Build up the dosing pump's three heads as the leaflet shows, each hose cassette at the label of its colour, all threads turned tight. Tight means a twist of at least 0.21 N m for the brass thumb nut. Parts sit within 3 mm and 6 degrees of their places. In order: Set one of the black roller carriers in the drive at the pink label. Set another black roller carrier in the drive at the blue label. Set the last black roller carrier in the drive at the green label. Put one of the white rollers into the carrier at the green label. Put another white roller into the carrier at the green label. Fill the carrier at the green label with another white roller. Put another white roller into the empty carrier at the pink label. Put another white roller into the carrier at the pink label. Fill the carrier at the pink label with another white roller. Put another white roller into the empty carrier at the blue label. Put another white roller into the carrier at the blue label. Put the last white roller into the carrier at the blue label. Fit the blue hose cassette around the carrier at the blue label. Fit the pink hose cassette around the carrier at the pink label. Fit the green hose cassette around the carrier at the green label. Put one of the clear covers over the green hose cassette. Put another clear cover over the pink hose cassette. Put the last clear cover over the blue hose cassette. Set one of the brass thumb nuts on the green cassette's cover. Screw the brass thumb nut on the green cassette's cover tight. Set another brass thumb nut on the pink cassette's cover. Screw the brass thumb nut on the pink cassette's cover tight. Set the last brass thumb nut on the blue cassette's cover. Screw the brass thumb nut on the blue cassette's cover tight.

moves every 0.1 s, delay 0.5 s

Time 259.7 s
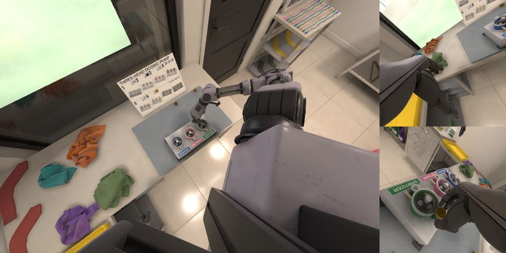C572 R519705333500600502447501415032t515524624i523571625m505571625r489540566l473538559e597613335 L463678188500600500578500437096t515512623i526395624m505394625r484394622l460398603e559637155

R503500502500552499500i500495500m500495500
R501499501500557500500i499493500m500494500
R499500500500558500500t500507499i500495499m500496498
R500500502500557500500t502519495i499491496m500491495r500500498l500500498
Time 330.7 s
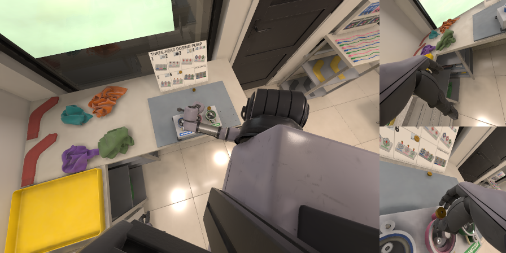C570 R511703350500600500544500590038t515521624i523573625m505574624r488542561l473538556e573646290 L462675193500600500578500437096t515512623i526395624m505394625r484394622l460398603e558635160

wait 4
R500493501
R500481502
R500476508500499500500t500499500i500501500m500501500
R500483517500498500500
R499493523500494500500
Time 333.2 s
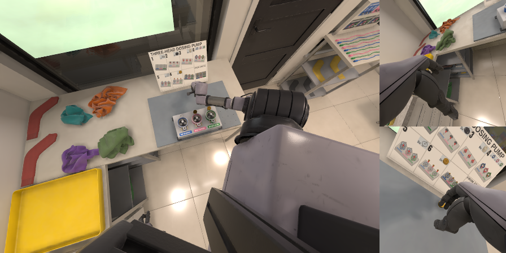C570 R510712397500600499475501597037t515521624i523573625m505573625r489540566l473538559e578633327 L462675193500600500578500437096t515512623i526395624m505394625r484394622l460398603e558635160

hold
hold
hold
hold
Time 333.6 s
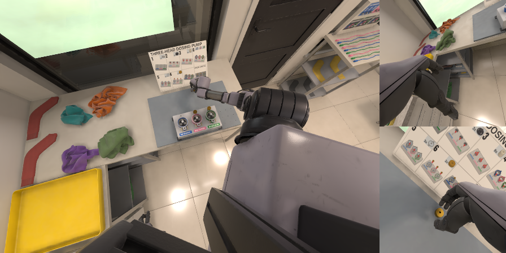C570 R510717408500600500457500590037t515521624i523573625m505573625r489540566l473538559e571633332 L462675193500600500578500437096t515512623i526395624m505394625r484394622l460398603e558635160

hold
hold
R500505501
R500510501t500502500i500499500m500499500
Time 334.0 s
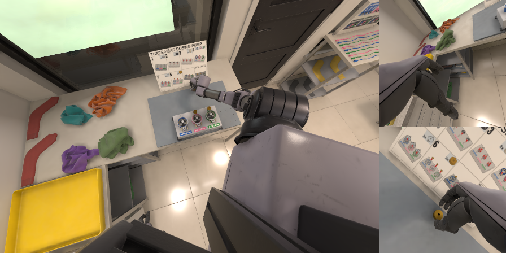C570 R510720411500600500456500590037t515521624i523573625m505573625r489540566l473538559e566634332 L462675193500600500578500437096t515512623i526395624m505394625r484394622l460398603e558635160

R499511500t500505500i500496500m500495500
R499507500t500505500i500496500
R500504500t500505500i500496500m500495500
Rt500504500i500496500m500495500
Rt500504500i500496500m500495500
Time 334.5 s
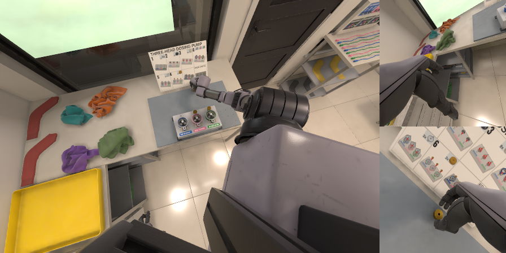C570 R510720411500600500456500590037t515521624i523573625m505573625r489540566l473538559e565634332 L462675193500600500578500437096t515512623i526395624m505394625r484394622l460398603e558635160

Rt500499500i500495500m500498500
Ri500495500m500501500
Rt500504499i500499500m500498499
Rt501513497i500498499m500495498r500501498l500500499
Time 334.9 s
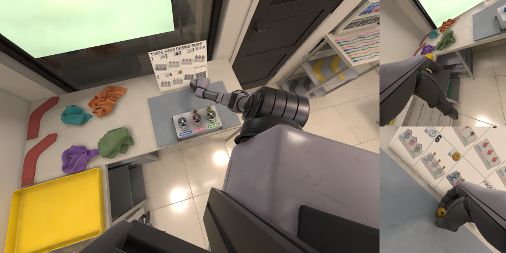C570 R510724411500600500456500590027t515526624i522569625m505567625r489540566l473538559e562635331 L462675193500600500578500437096t515512623i526395624m505394625r484394622l460398603e558635160

Rr500500497l500500497
Rt501512497i500495498m500494498r500500497
Rt501512497r500500497l500500498
Ri500494498m500493498r500500497l500500498
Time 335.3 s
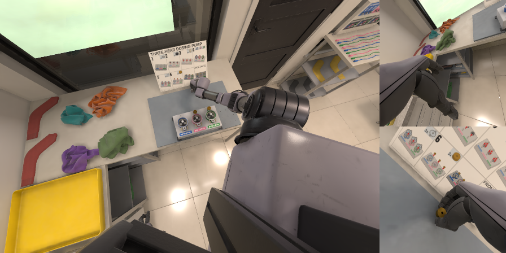C570 R510724411500600500456500590024t515526625i522564626m505565625r489540566l473538559e562635331 L462675193500600500578500437096t515512623i526395624m505394625r484394622l460398603e558635160

Rr500500497l500500498
R500498500t501513497r500500497l500500498
R499491496r500501497l500501498
R497484492500499500500t502514496m500493497l500501498
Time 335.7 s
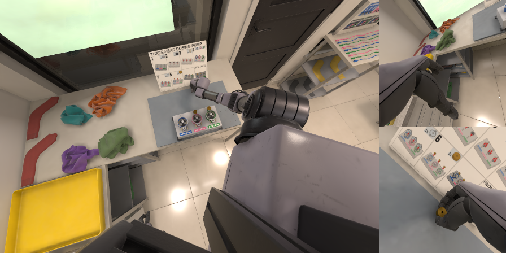C570 R510724411500600500456500590021t515529624i522565625m505564625r489540563l473538557e562635331 L462675193500600500578500437096t515512623i526395624m505394625r484394622l460398603e558635160

R496484486500493500500i499493498r500501498l500501498
R494488483500485500500t502515496m500492497r500501498
R494491482500475500500t501516495i499492498r500501499l500501499
R493492480500467500500r500502499
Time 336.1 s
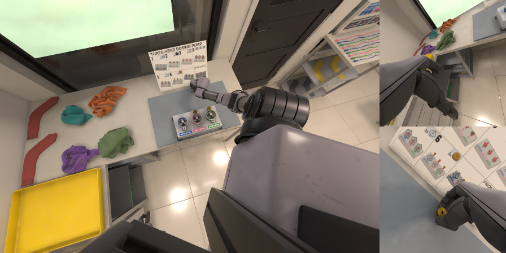C570 R510724411500600500456500590020t515529624i522565625m505564625r489540559l473538554e562635331 L462675193500600500578500437096t515512623i526395624m505394625r484394622l460398603e558635160

R492490477500462500500l500501499
R490489472499461500500
R489487469499461500500
R488487467499461500500
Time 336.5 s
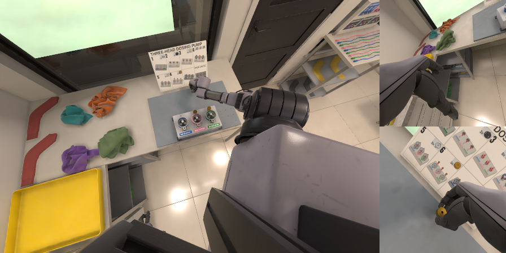C570 R508718406500600500447500585020t515529624i522565625m505564625r488542557l473539552e571633331 L462675193500600500578500437096t515512623i526395624m505394625r484394622l460398603e558635160

R488487467499460500500
R488488468499461500500
R488487467499461501500
R488487467499461501500
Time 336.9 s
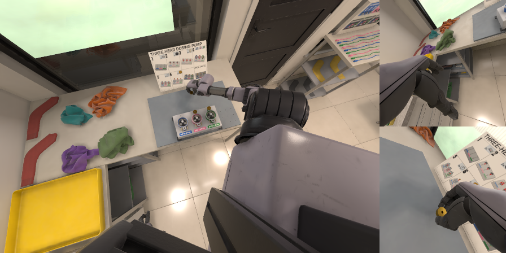C570 R505714396500600501413500549020t515530624i522565625m505564625r488543556l472540551e578627336 L462675193500600500578500437096t515512623i526395624m505394625r484394622l460398603e558635160

R488487468499461500500
R488487468499460500500
R488487468499461500500
R488487468499461499500
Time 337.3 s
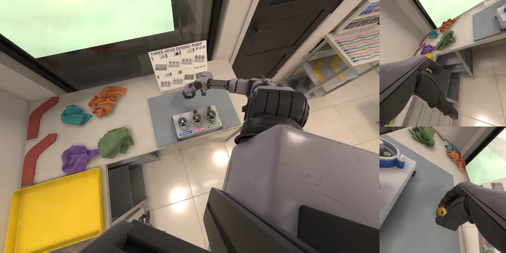C570 R500709383501600501400501495020t515530624i522565625m505564625r488543556l472540551e580621342 L462675193500600500578500437096t515512623i526395624m505394625r484394622l460398603e558635160

R488488468499462499500
R488488469499461499500
R490490473500461500500
R491492478500463500500
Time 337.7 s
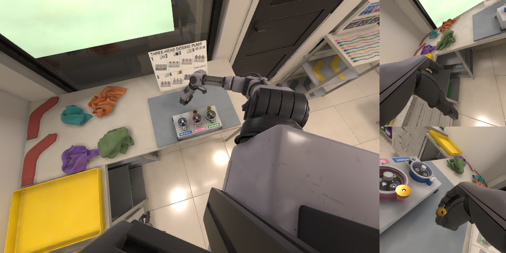C570 R496704369499600501418500443020t515530624i522565625m505564625r488543556l472540551e575622343 L462675193500600500578500437096t515512623i526395624m505394625r484394622l460398603e558635160

R493493482499467499500
R494495484500474499500m500491496
R494498484500486499500
R495500484500495499500
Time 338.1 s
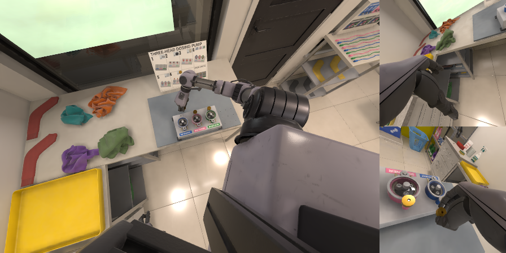C570 R491699356500600500461500408020t515530624i522565625m505564625r488543555l472540551e564629339 L462675193500600499578500437096t515512623i526395624m505394625r484394622l460398603e558635161

R497500490
hold
hold
hold
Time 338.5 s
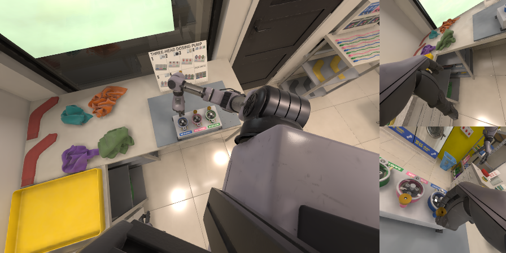C570 R488696347499600500506500400020t515530624i522565625m505564625r488543556l472540551e552636332 L462675193500600499578500437096t515512623i526395624m505394625r484394622l460398603e558635161

hold
R499503501
R499505502
R499506501
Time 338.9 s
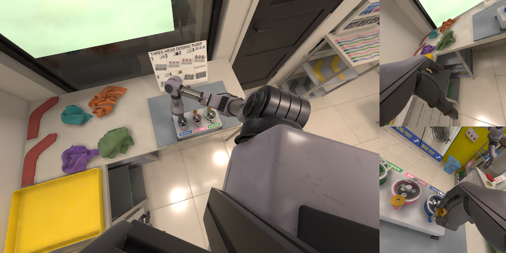C570 R487696343500600500511500401020t515530624i522565625m505564625r488543556l472540551e549639328 L462675193500600500578500437096t515512623i526395624m505394625r484394622l460398603e558635160

R499507501
R499508501
R500509501
R500508500
R500505500
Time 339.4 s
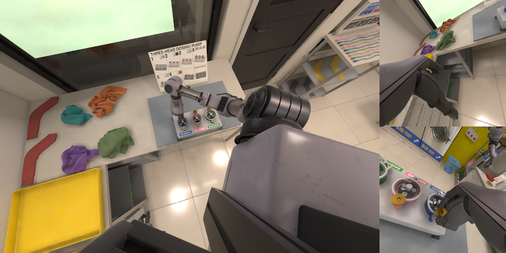C570 R487697343500600500511500401020t515530624i522565625m505564625r488543556l472540551e549639328 L462675193500600500578500437096t515512623i526395624m505394625r484394622l460398603e558635160

R500502500
hold
hold
R500501500500523500500t502524491i499488496m500488494r500499501
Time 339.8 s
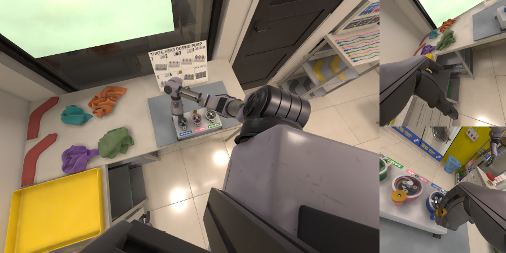C570 R486701344500600500511500401020t515530624i522565625m505564625r488543556l472540551e547639327 L462675193500600500578500437096t515512623i526395624m505394625r484394622l460398603e558635160

R501501500500547500500t503530488i499485495m500485493
R502501499500558500500i499484495
R501501499500558500500
R501501499500558501500r500501499
R501501499500560501500
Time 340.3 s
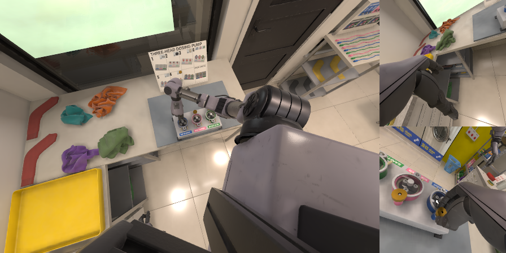C570 R486702344500600500511500401020t515530624i522565625m505564625r488543556l472540551e546640326 L462675193500600500578500437096t515512623i526395624m505394625r484394622l460398603e558635160

R500501499500559501500
R500501498500558501500
R500501498501559501500
R499501499501559501500
